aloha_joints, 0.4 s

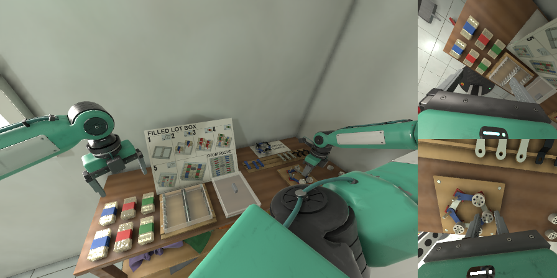R joints 56 127 -97 101 107 -52 -23, 123 -763 36, 0 0 -100, -17 -98 0, 33. L joints 99 11 -84 98 99 -96 88, 497 -64 235, 0 0 -100, 0 -100 0, 110. Torso joints 541. Base. Camera 117 -64 589, 59 -56 -58, -69 -73 0
[1.719, 0.187, -1.469, 1.706, 1.734, -1.677, 1.536, 1.00, 0.972, 2.219, -1.700, 1.762, 1.861, -0.911, -0.405, 0.30, 0.541, 0.000, 0.000, 0.000]

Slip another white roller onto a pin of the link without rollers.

[1.719, 0.186, -1.470, 1.706, 1.734, -1.677, 1.536, 1.00, 0.957, 2.265, -1.613, 1.766, 1.896, -1.002, -0.438, 0.35, 0.541, 0.000, 0.000, 0.000]
